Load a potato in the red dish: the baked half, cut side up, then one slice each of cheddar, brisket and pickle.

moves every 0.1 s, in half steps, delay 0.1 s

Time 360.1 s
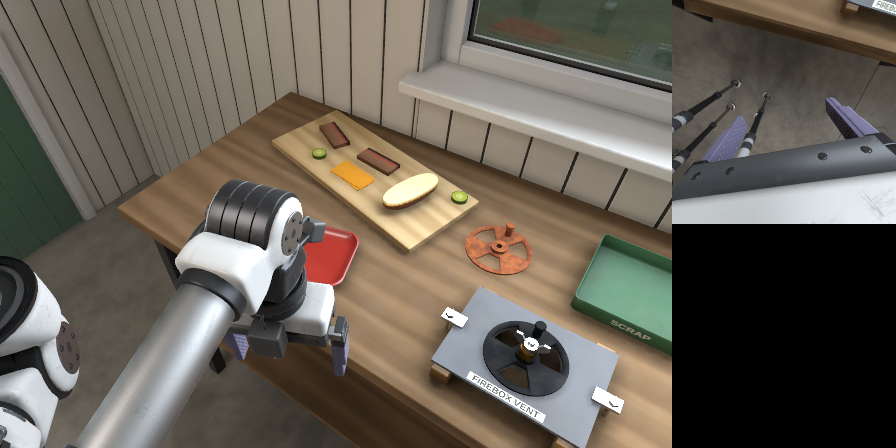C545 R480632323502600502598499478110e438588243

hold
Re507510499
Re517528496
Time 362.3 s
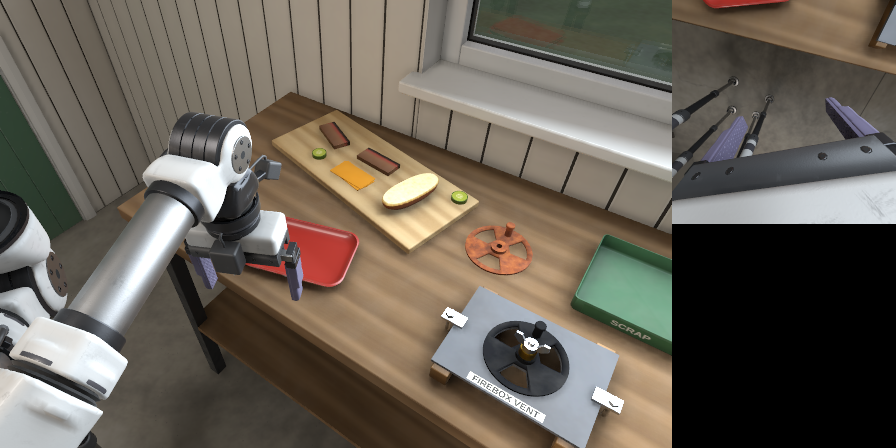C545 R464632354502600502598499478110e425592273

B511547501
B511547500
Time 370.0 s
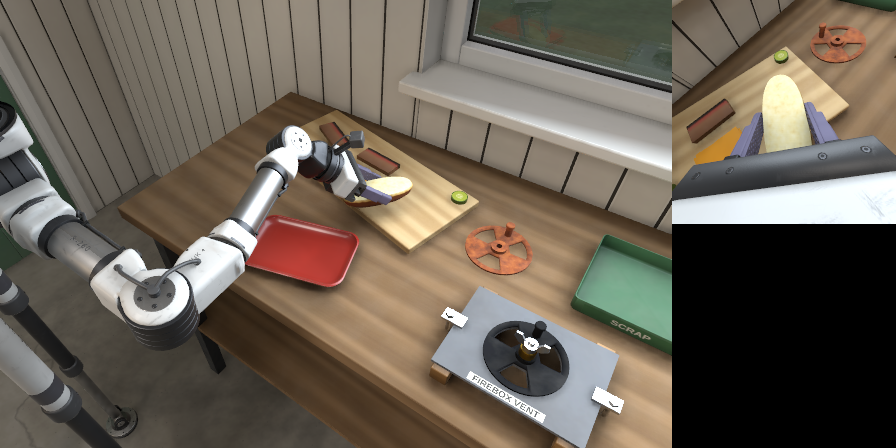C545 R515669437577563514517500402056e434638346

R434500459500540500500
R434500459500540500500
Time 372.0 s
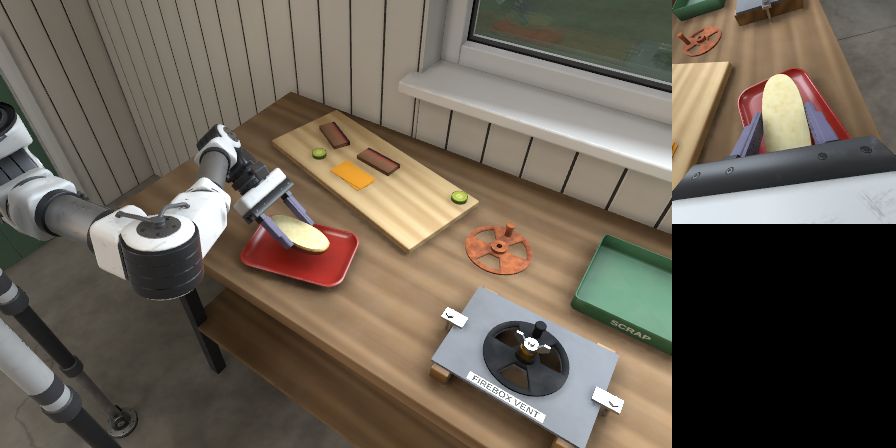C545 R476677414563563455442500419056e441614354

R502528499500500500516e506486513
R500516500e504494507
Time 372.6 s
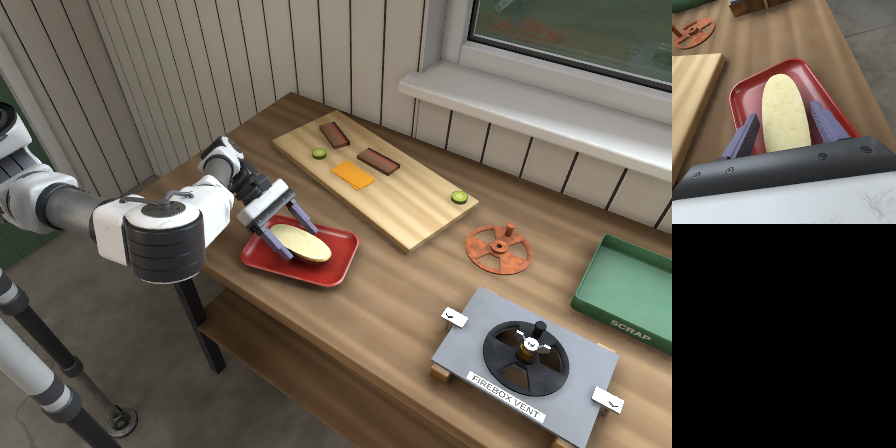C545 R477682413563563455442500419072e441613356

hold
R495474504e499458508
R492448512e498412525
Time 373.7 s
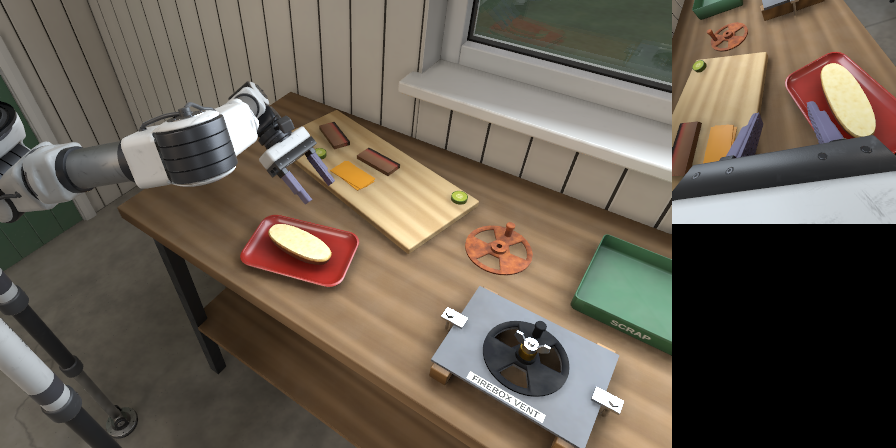C545 R489670444558563449434499425063e450600390

R549500597503508500500e503496608
R549500597503506500500e499506606
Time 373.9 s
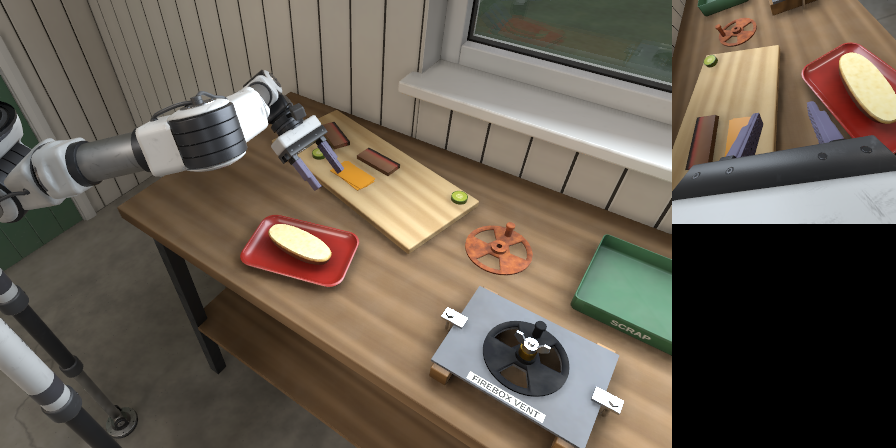C545 R494670454556564447432499427063e451599401

R547506594502506499500e498528599
R543516584501506502500
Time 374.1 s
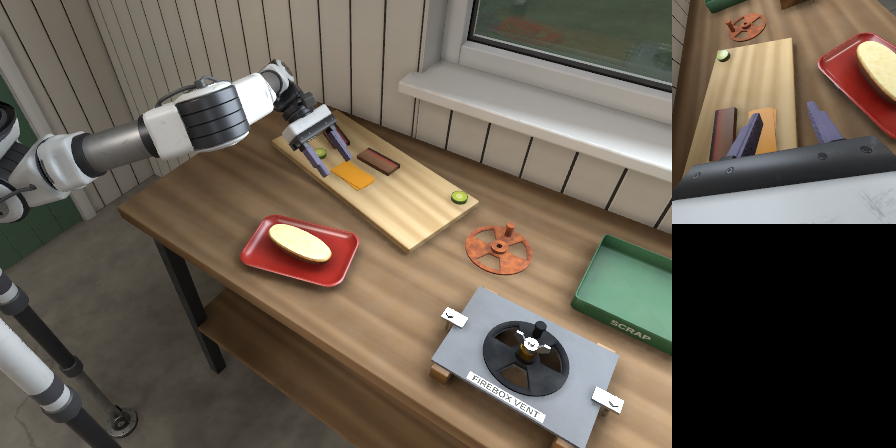C545 R498670463555564446430500428063e450602411

R531528558500504500500
R518536530
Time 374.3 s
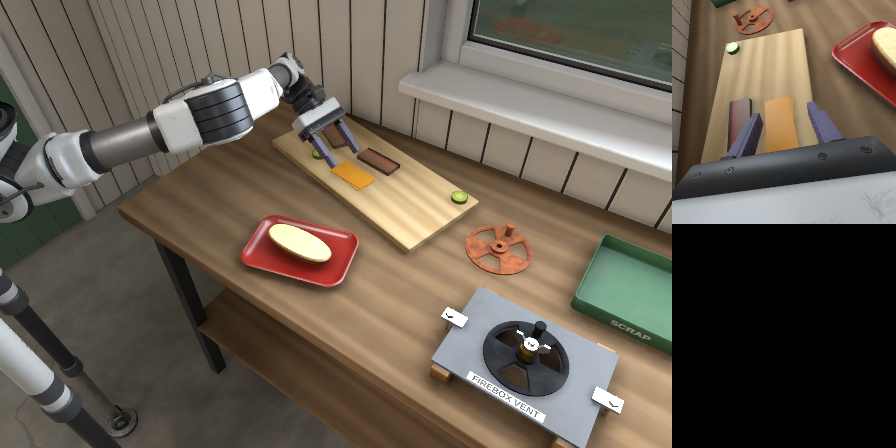C545 R502672470553564445429499430063e450606419

R507528508
R501512502502500499500
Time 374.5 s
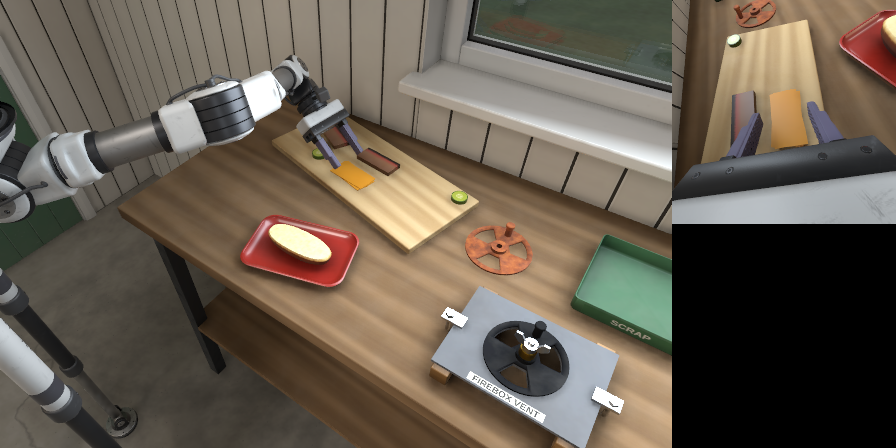C545 R503675472554564445429500430063e450608421

hold
hold
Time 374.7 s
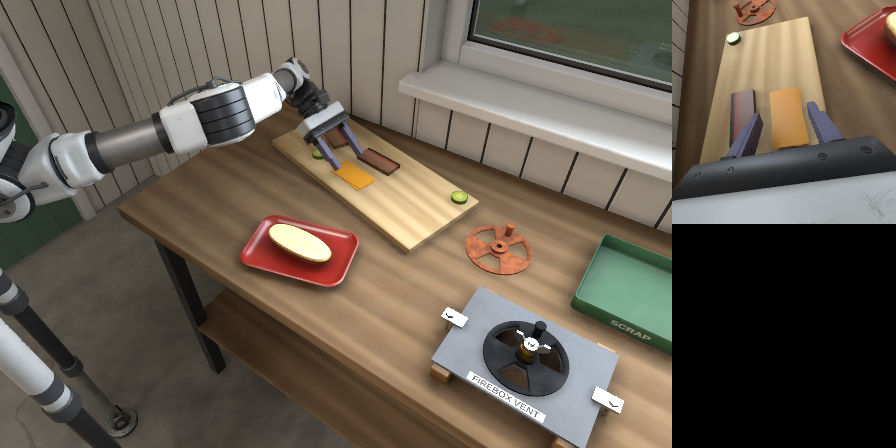C545 R503676472554564445429500430063e450608421

hold
R512516490
R520532480
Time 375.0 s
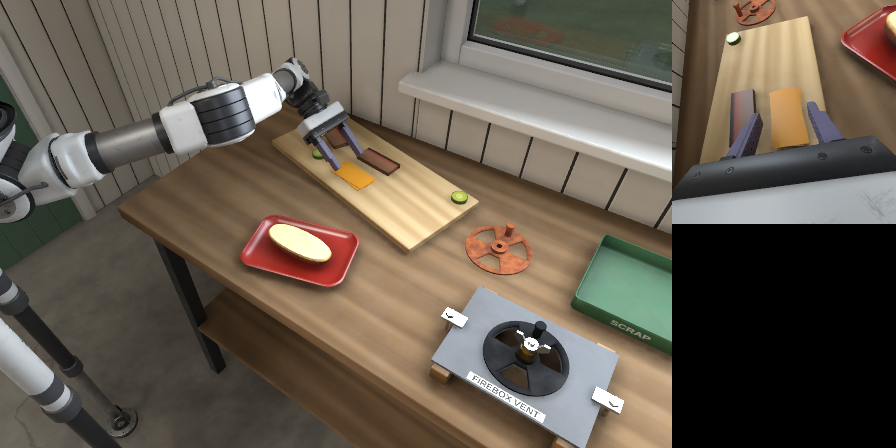C545 R503676471554564445429500430063e450609421

R518538482
R508532491
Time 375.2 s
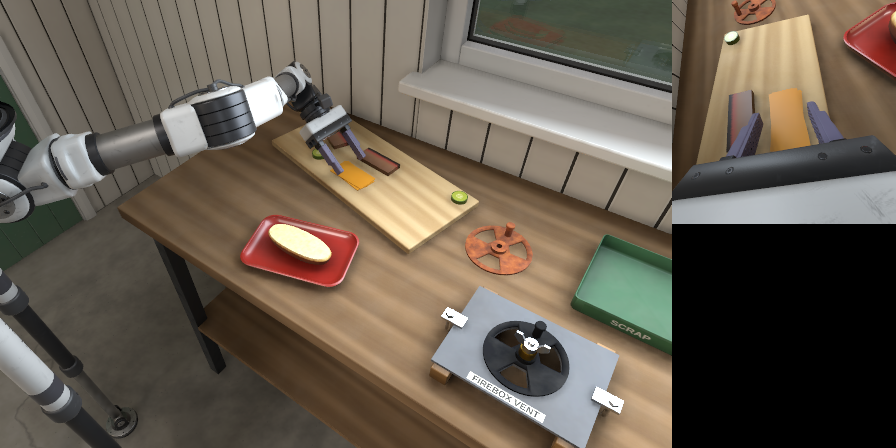C545 R505680469554564445429500430063e451611419

R502518499
hold
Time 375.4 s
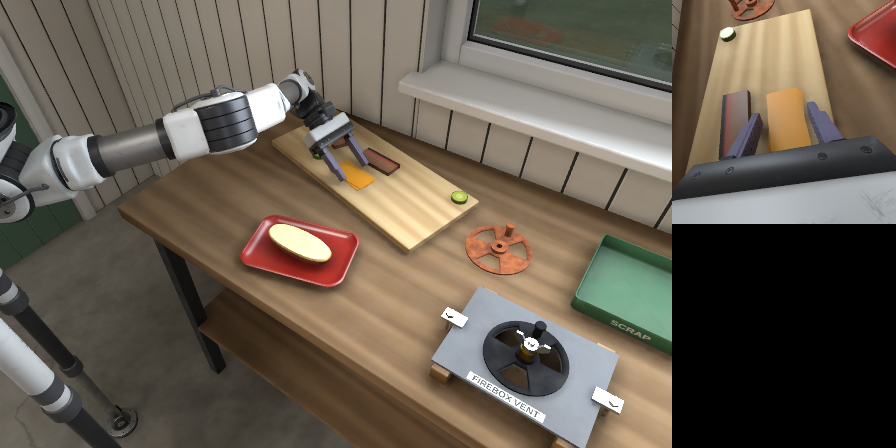C545 R506683468554564445429500430063e451612420

hold
hold
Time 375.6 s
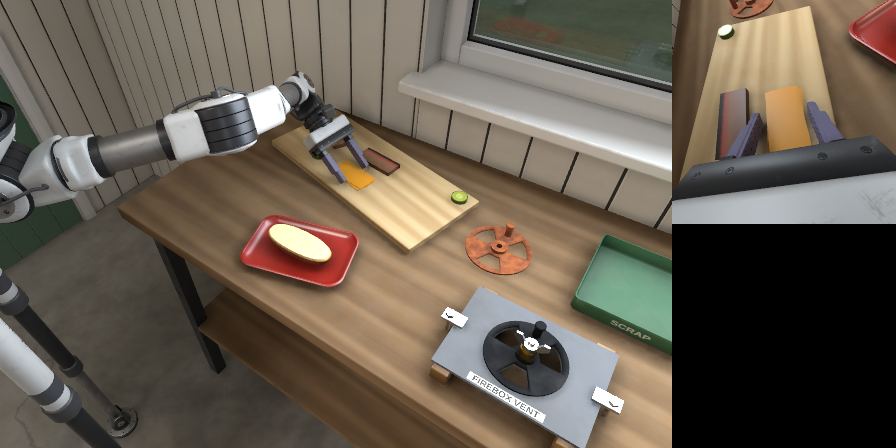C545 R506683468554564445429500430063e451612420

R500502500
R500504500
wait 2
R500500500
R500496500500500500460
R500496500500500500460
R500496500500500500460
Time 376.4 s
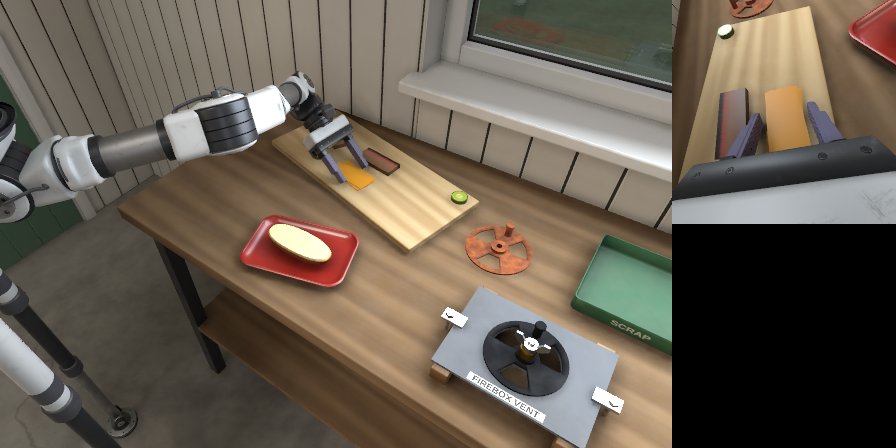C545 R506682468554564445429500430063e451612420

hold
R501500502500500500460
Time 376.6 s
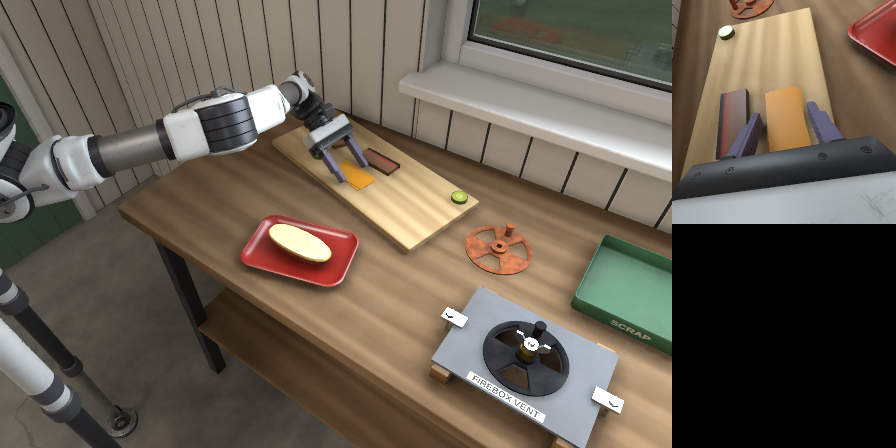C545 R506682468554564445429500430052e451612420

R500500500500500500490
R500500500500500500490
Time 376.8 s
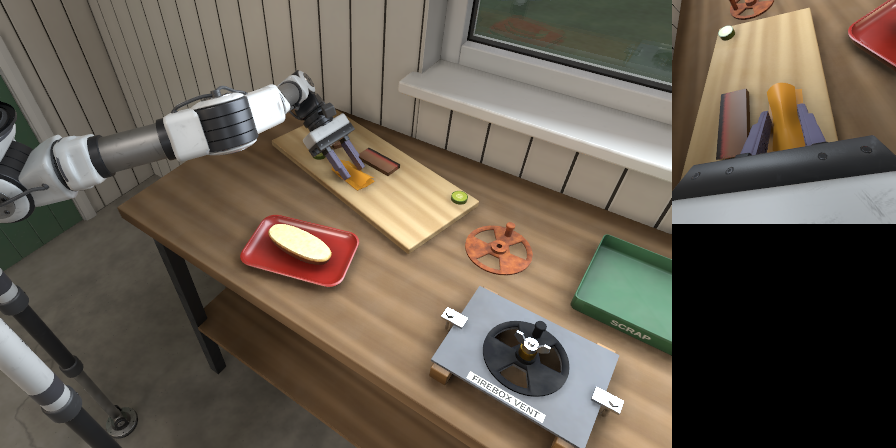C545 R506682469554564445429500430024e451612420

R500500500500500500495
hold
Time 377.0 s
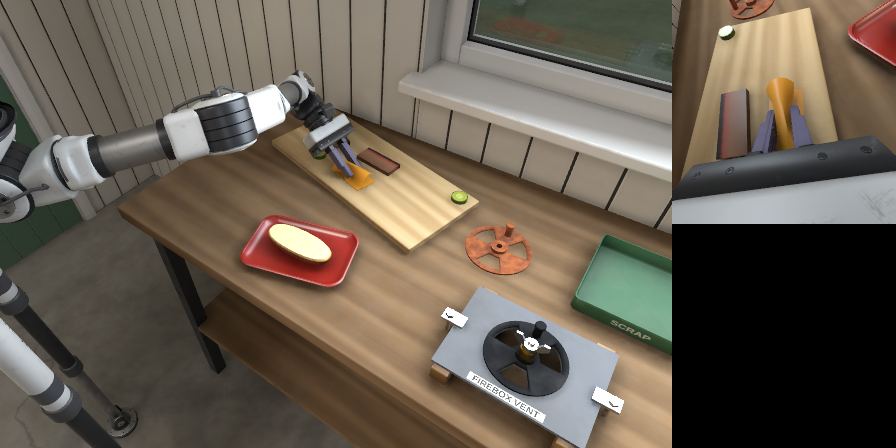C545 R506682468554564445429500430023e451612420

R500500500
hold
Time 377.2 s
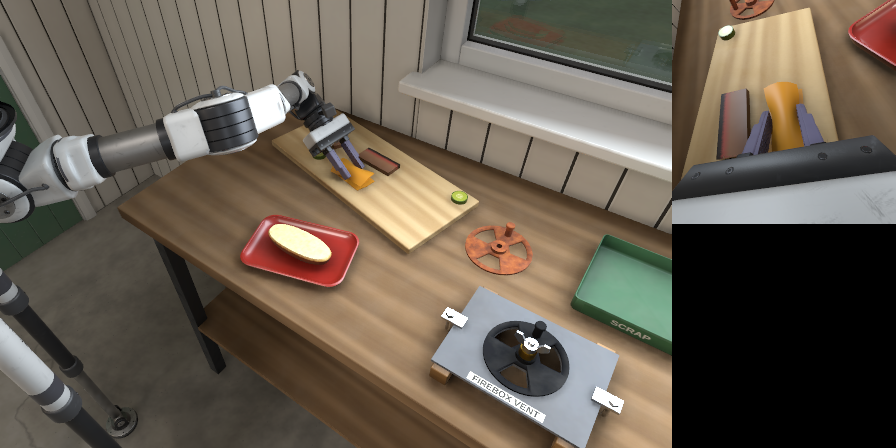C545 R506682469554564445429500430027e451612420

hold
R500496500
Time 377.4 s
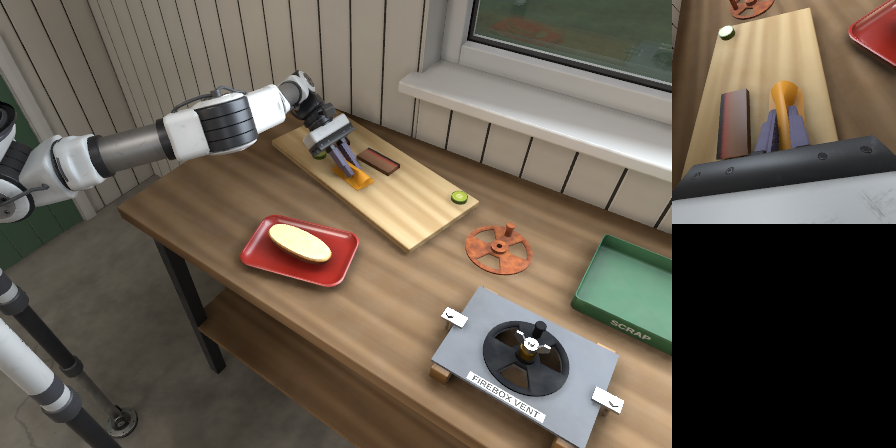C545 R506682469554564445429500430014e451612420

R499480498
R498462494
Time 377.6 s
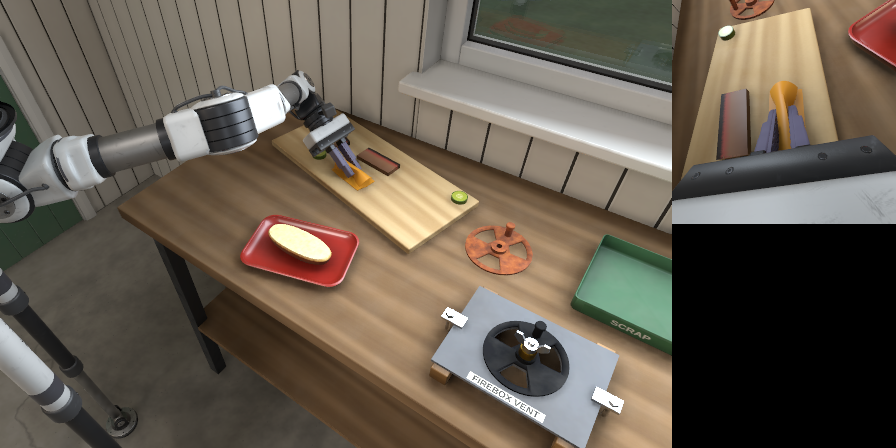C545 R506682469554564445429500430014e451611419

R493450485
R490452479
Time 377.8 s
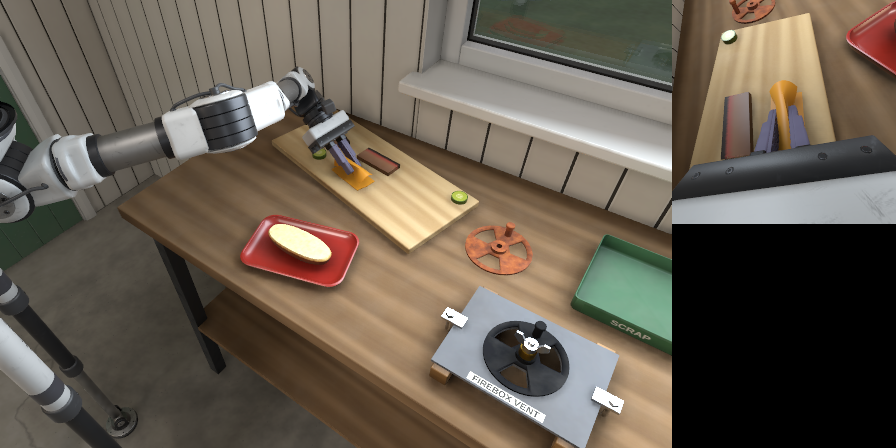C545 R505677468554564445429500430014e451608417

R493470485
hold
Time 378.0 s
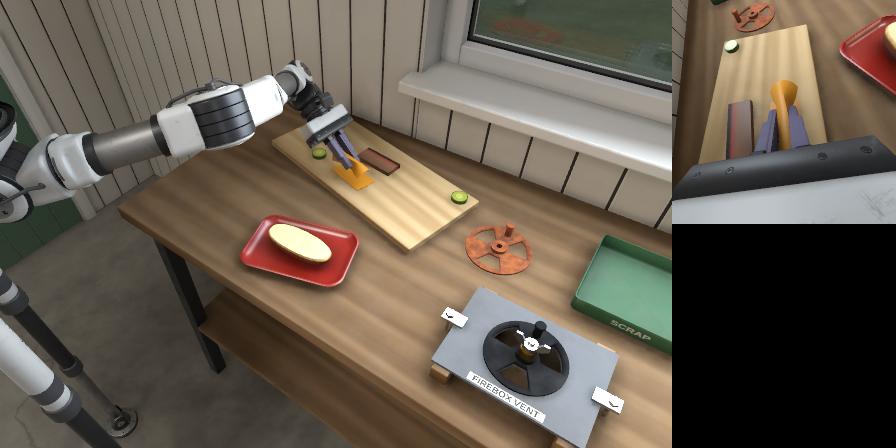C545 R504673466554564445429500430014e451605415

hold
R500500500
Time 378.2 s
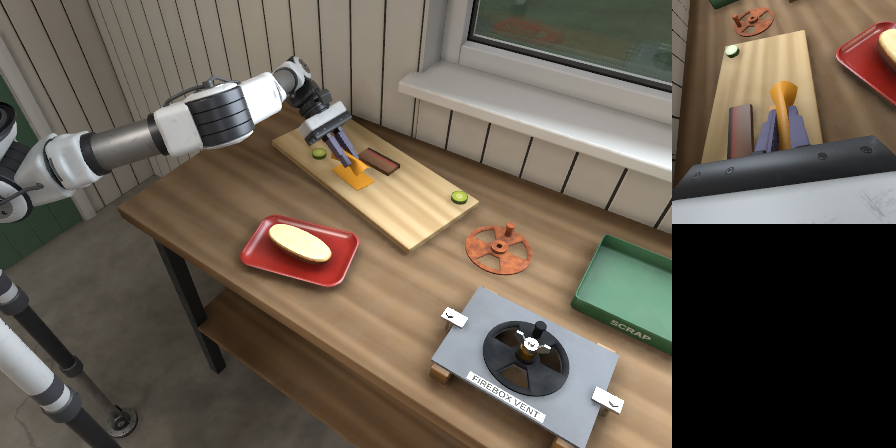C545 R504672465554564445429500430014e451605415

hold
R491498484500498500500
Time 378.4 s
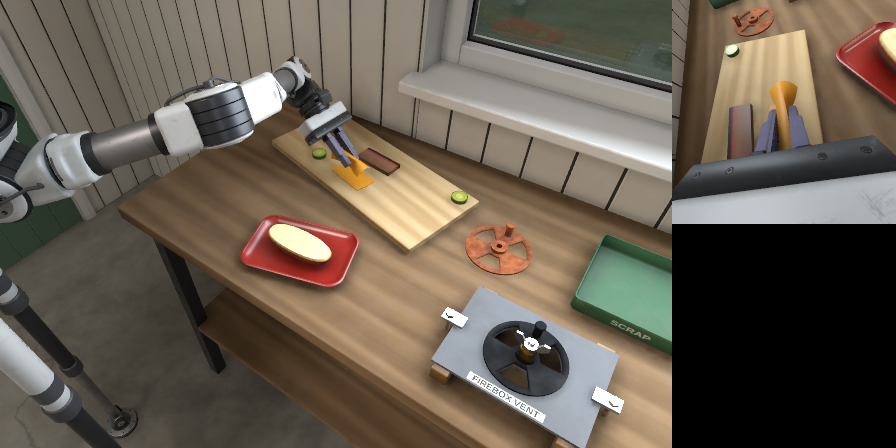C545 R504672465554564445429500430014e451605415

R477496454500496500500
R462492425500494500500
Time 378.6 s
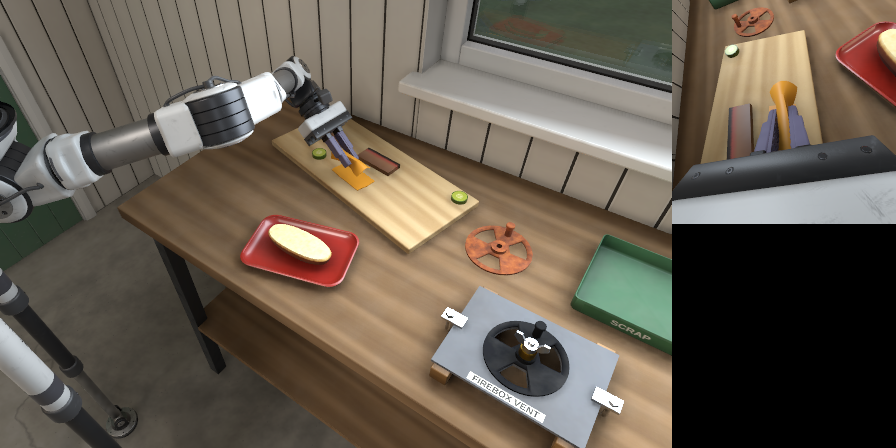C545 R503672464554564446429500429014e451603411

R452490407500492500500
R445492399500490500500
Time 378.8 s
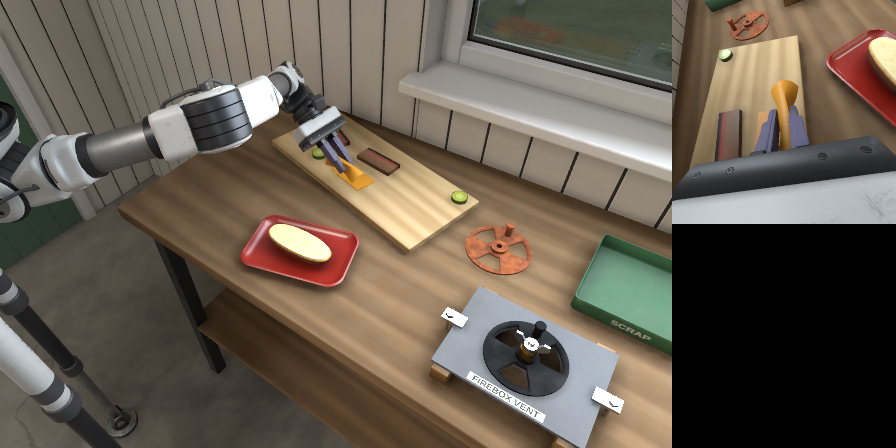C545 R499671455556564447431500428014e451599401

R444492395500490500500
R444490395500490500500
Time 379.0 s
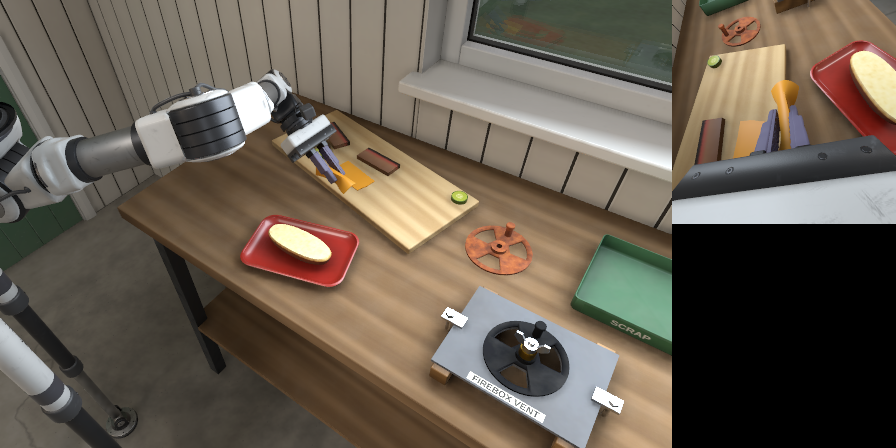C545 R493670445558564449434500425014e449595390

R444490395500492500500
R446492396500492500500
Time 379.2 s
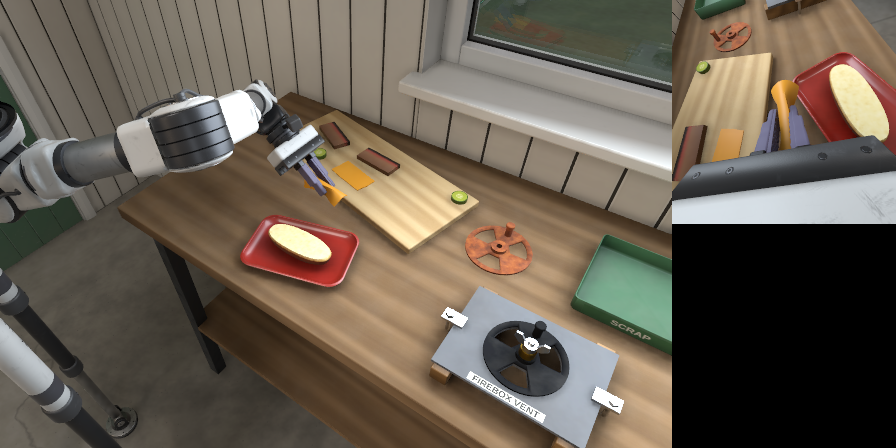C545 R487669435560564452437500423014e446591379

R448494400498492501500e458482396
R456504414498492501500e465508406
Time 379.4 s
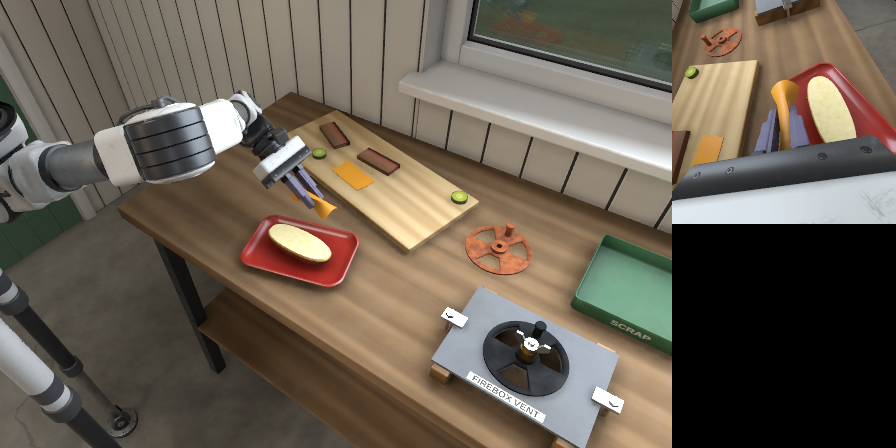C545 R482668424561564454439501421014e441588369

R468520441e479520436
R483522467500498500500e490516467
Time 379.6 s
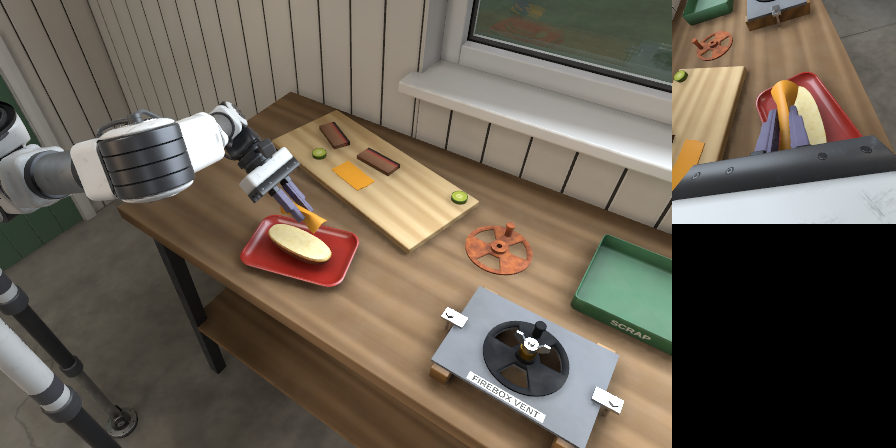C545 R477669416562564455441500419014e439591361

R492512488e497506490
R497504497
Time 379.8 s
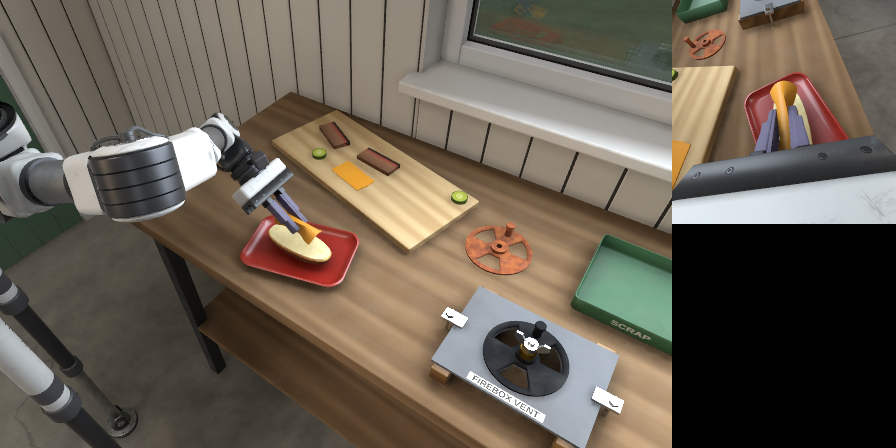C545 R476671414562564456442500419014e438591360

hold
hold
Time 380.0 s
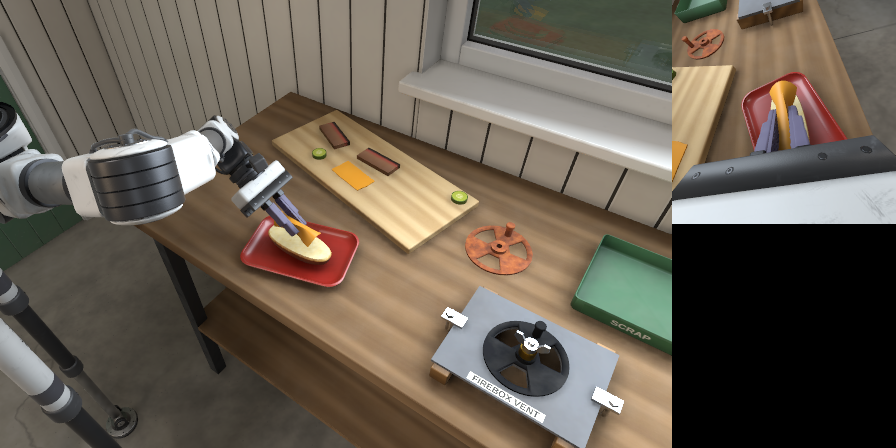C545 R476671414562564455441500419014e438591360

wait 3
R503514500
R504528502
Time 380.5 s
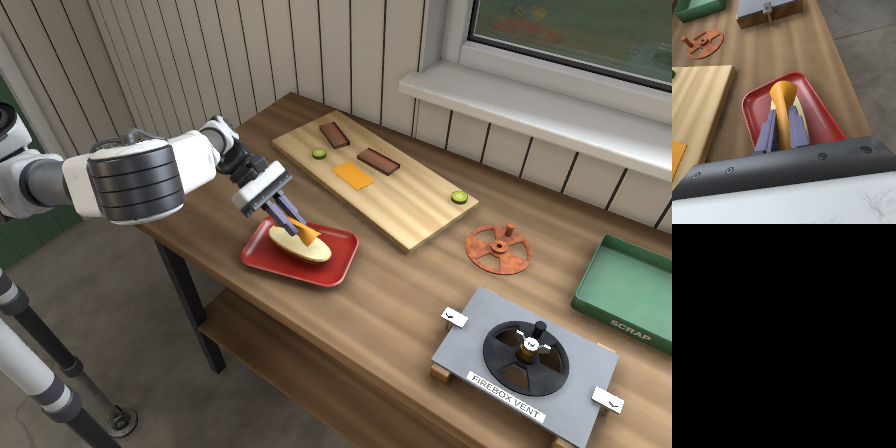C545 R476671414562564455441500419014e438592360

R501532502
R501524502500500500540
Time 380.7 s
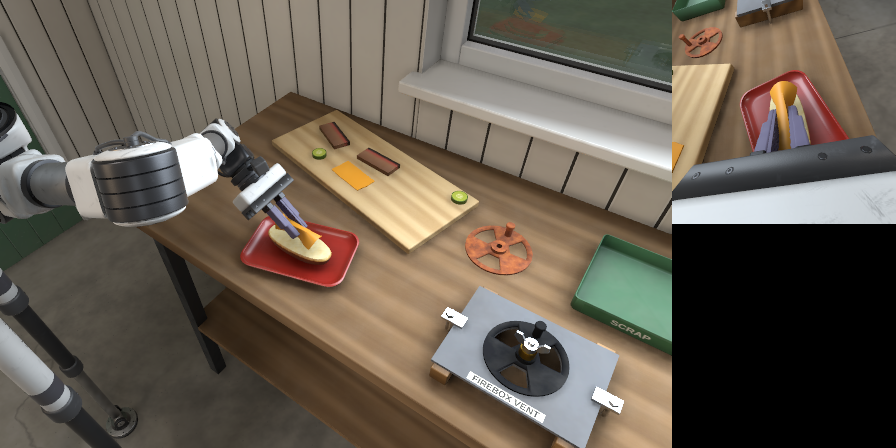C545 R476675414562564455441500419014e440594361

R500514500500500500540
R500506500500500500540
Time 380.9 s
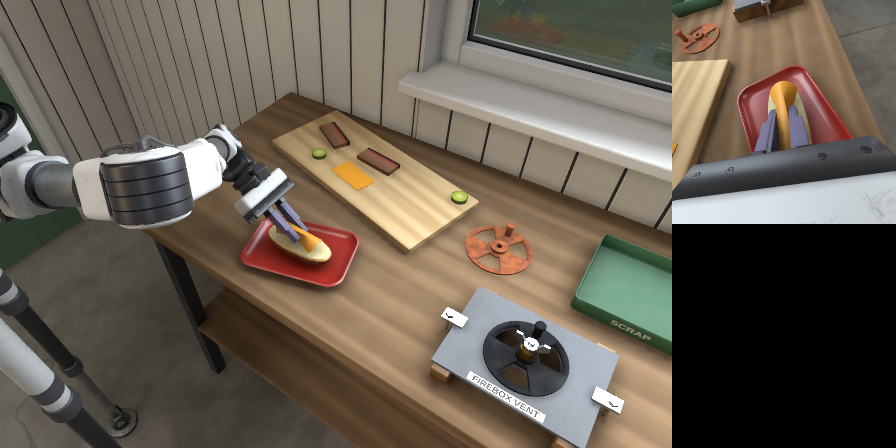C545 R476677414562564455441500419016e440595361

R500500500500500500534
R500500500
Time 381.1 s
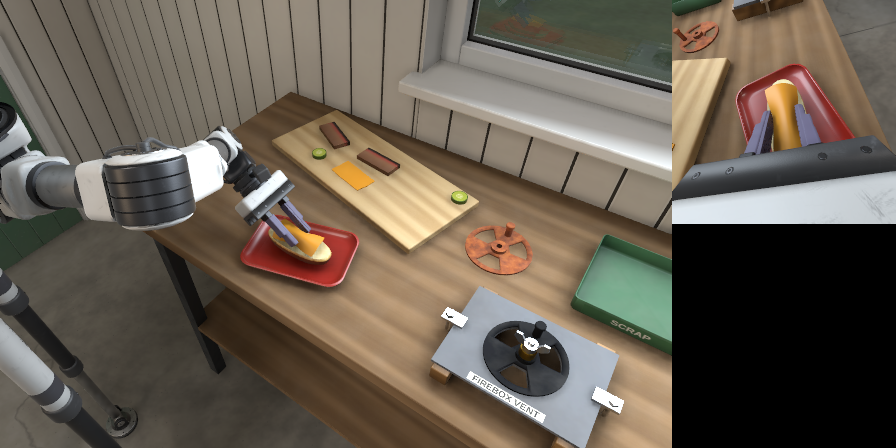C545 R476677414562564455441500419045e440595361

hold
hold
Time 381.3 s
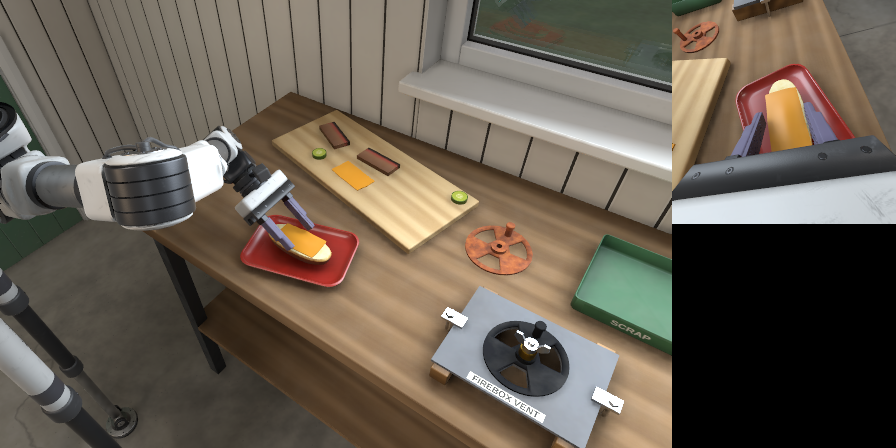C545 R476677414562564455441500419054e440595361

hold
hold
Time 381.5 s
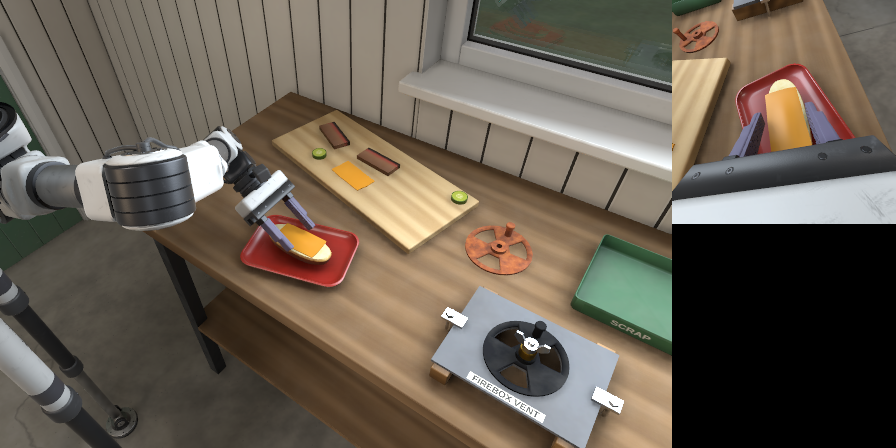C545 R476677414562564455441500419058e440595361

hold
R495476510
R494456524
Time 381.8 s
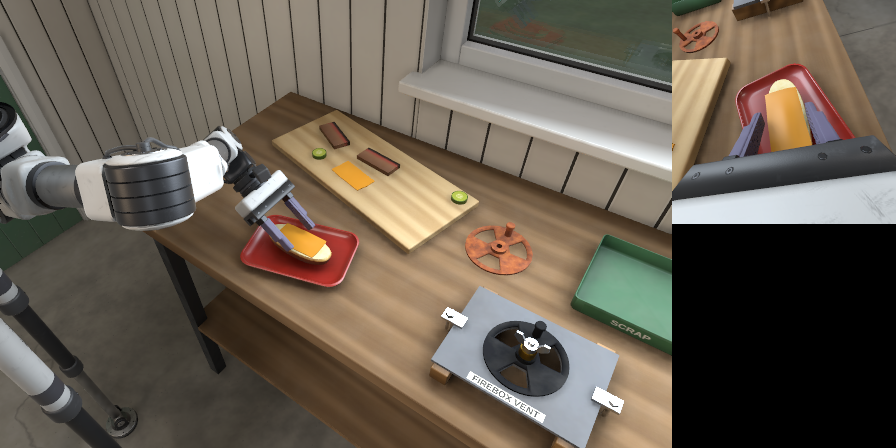C545 R476677414562564455441500419058e440595361

R513454552500502500500
R541472576500506500495
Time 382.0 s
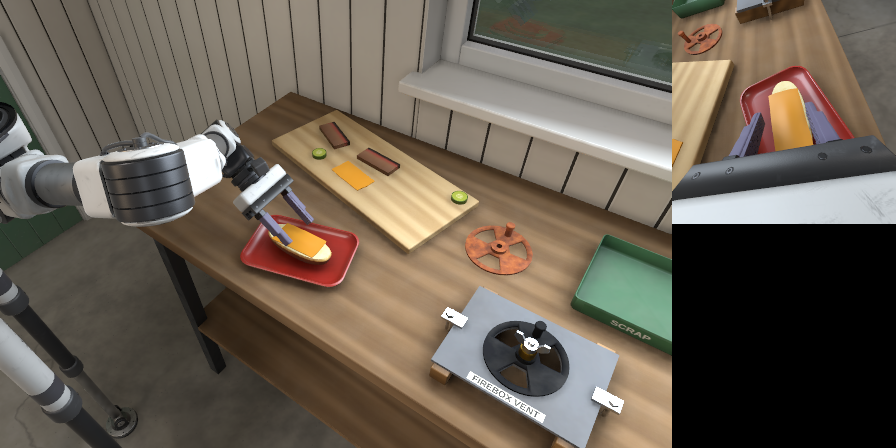C545 R476672417562564455441500419058e441593364

R558488590500508500500
R562496591499506498500
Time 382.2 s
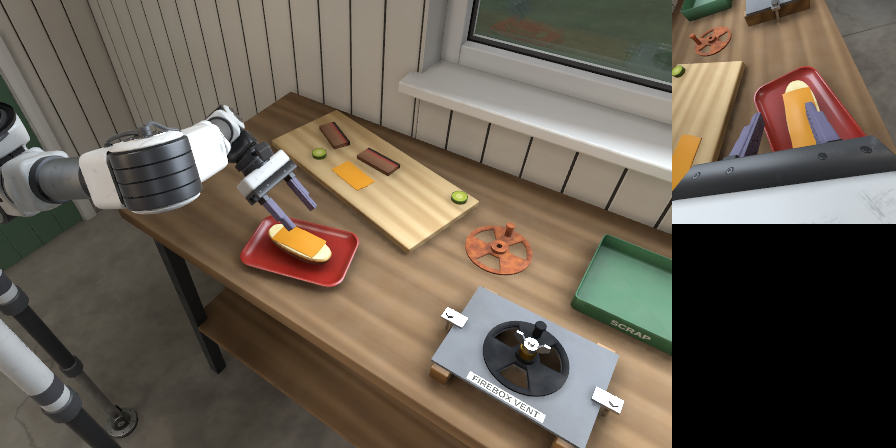C545 R481670425561564454439500421058e445595373

R562498591499506498500
R564498593500506500500
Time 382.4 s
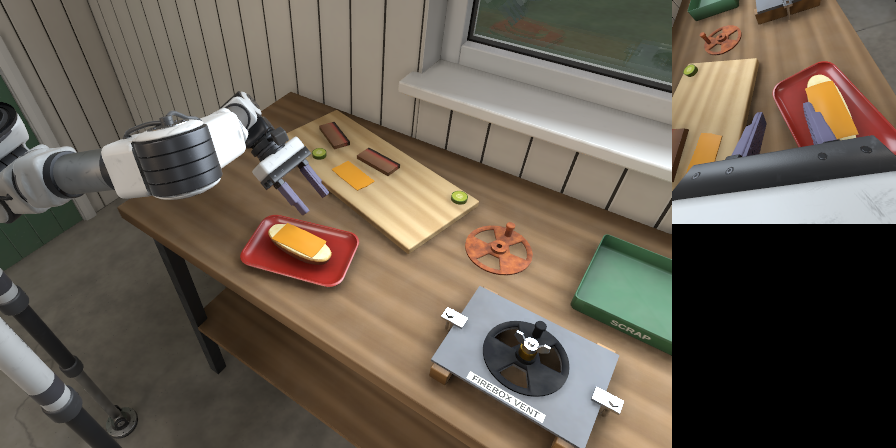C545 R487669434560564452438500422053e448597382

R564498593500506500500
R564498593500506500500
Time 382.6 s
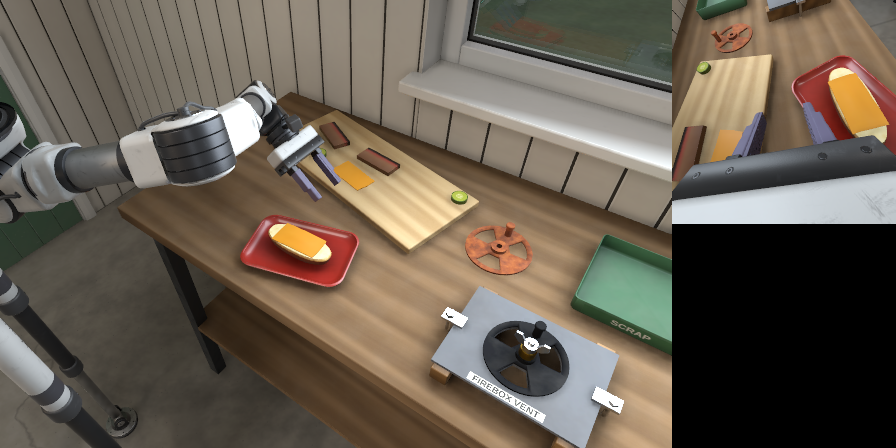C545 R494669444558564450435499424053e450600392

R564498593502506499500
R565498592502506499500
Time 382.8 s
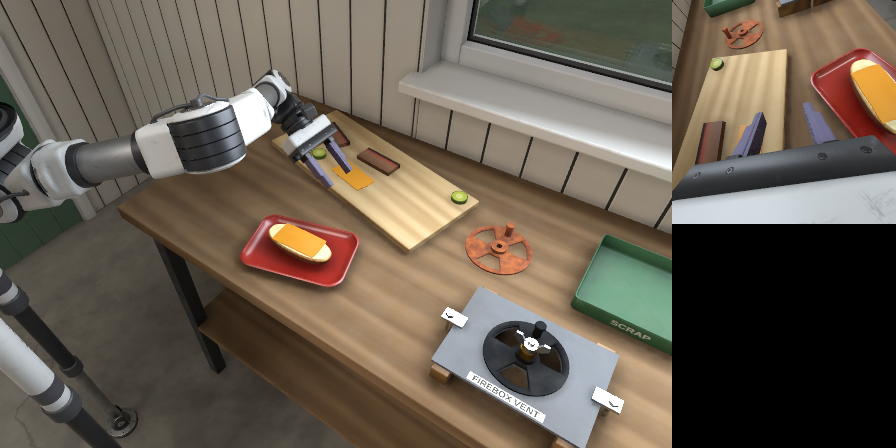C545 R500669453557564448433499425053e451603402

R564498590500506497500
R564500590499506498500
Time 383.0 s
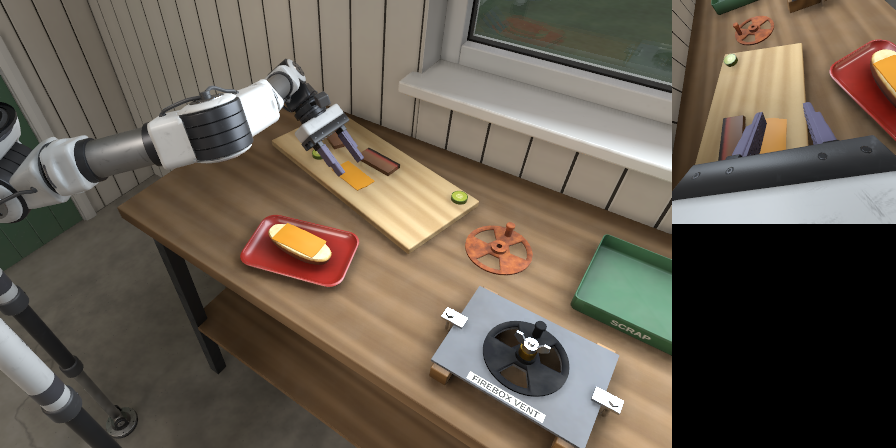C545 R507669462556564447432500427053e451606412

R561506587499506498500
R558516580
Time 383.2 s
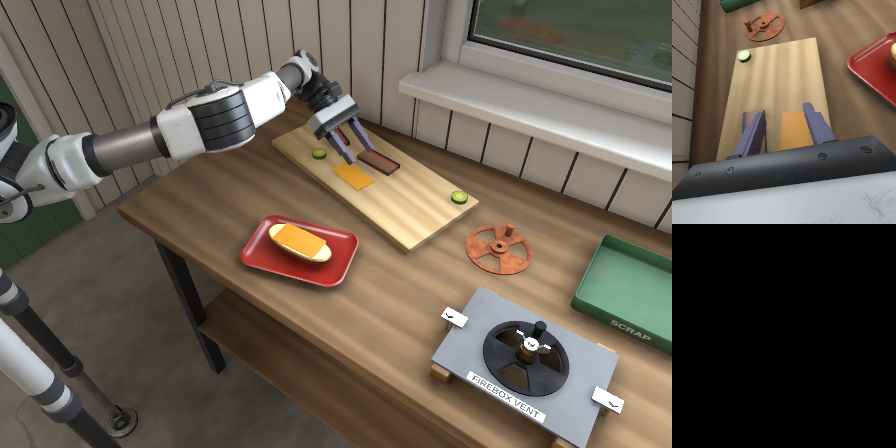C545 R513669471555563445430499429053e449610424

R540528556502502499500
R522536529
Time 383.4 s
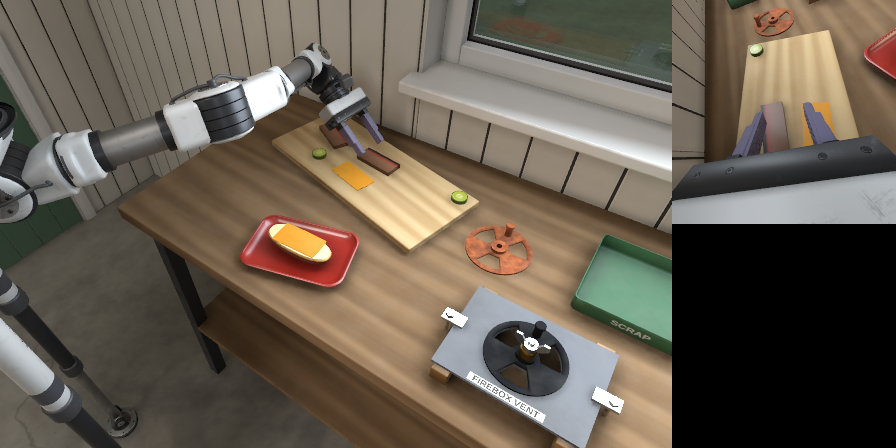C545 R518670479554563444429499430053e446615434

R511528509
hold
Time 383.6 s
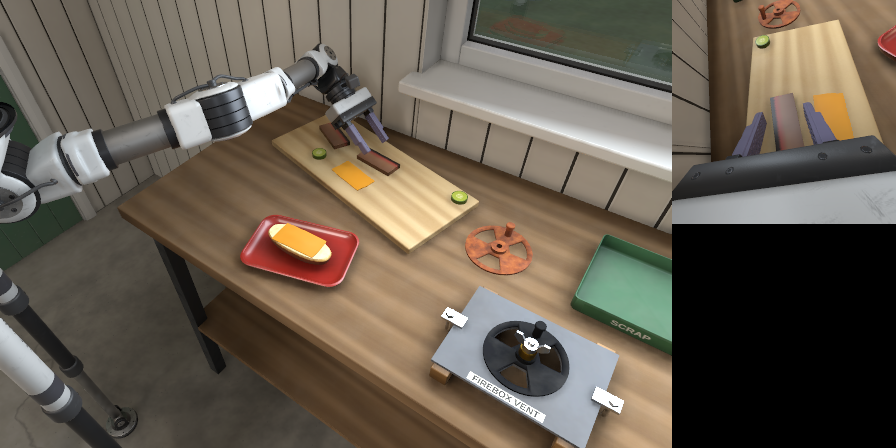C545 R520674481554563444428500430053e446617437

hold
R500498500499500498500
